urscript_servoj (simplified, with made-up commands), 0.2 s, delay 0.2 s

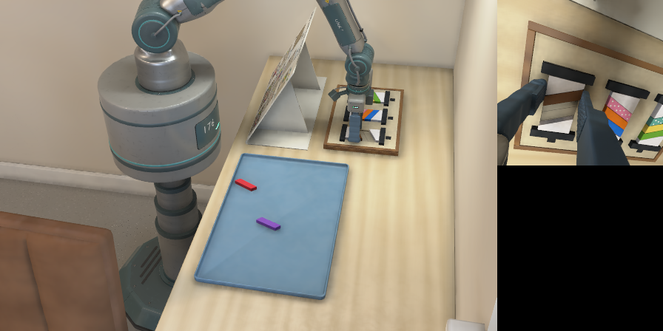R joints -22 56 99 15 24 -2, 539 238 813, -2 11 -99, -19 98 11, 54. Torso joints 263. Base. Camera 958 -1368 1992, -35 70 -63, 91 41 -5
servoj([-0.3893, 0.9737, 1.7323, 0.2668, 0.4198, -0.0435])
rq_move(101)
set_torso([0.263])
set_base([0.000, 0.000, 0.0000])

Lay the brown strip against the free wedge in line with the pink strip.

servoj([-0.3890, 0.9750, 1.7308, 0.2639, 0.4212, -0.0411])
rq_move(13)
set_base([0.000, 0.000, 0.0002])
